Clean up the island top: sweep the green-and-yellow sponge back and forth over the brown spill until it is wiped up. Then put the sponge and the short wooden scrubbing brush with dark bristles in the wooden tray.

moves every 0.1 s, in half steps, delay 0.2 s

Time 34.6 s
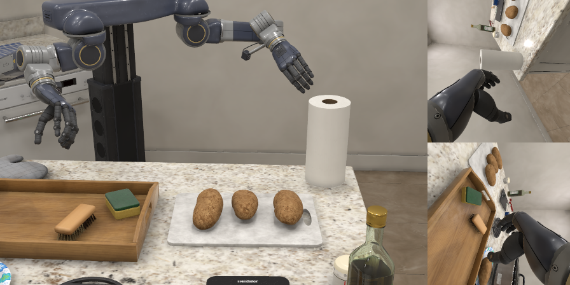C523 R400641591479577440595500468064t515507624i521586626m504586626r488587622l474582611e331624678 L567639694566575491508505600079t515500625i521406625m504406625r488406622l472406607e551622798

hold
hold
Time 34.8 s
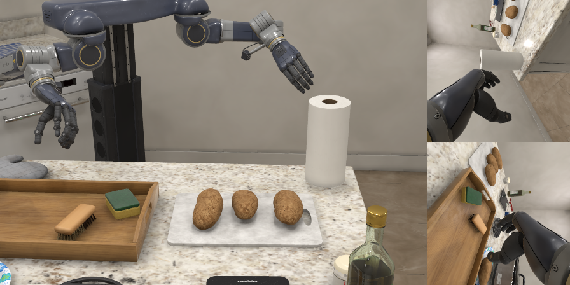C523 R400641591479577440595500468064t515507624i521586626m504586626r488587622l474582611e331624678 L567639694566575491508505600079t515500625i521406625m504406625r488406622l472406607e551622798

hold
hold
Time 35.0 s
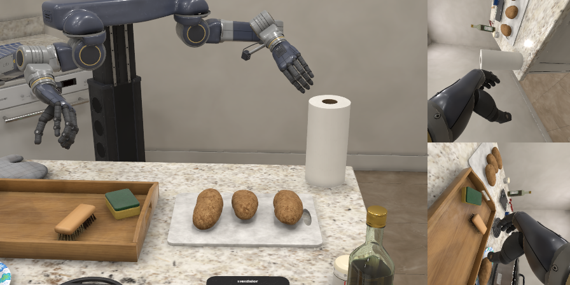C523 R400641591479577440595500468064t515507624i521586626m504586626r488587622l474581611e331624678 L567639694566575491508505600079t515500625i521406625m504406625r488406622l472406607e551622798

hold
hold
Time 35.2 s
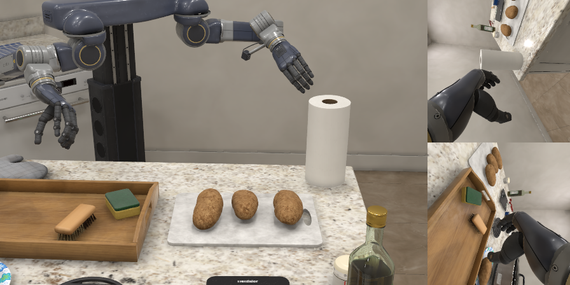C523 R400641591479577440595500468064t515507624i521586626m504586626r488587622l474581611e331624678 L567639694566575491508505600079t515500625i521406625m504406625r488406622l472406607e551622798

hold
hold
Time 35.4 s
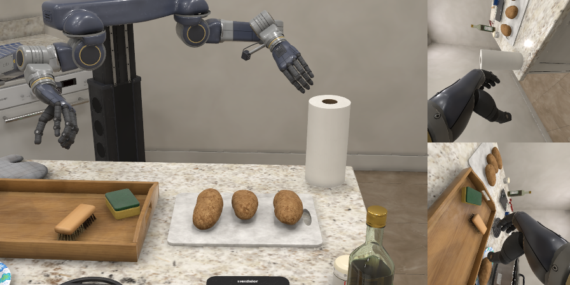C523 R400641591479577440595500468064t515507624i521586626m504586626r488587622l474581611e331624678 L567639694566575491508505600079t515500625i521406625m504406625r488406622l472406607e551622798

done
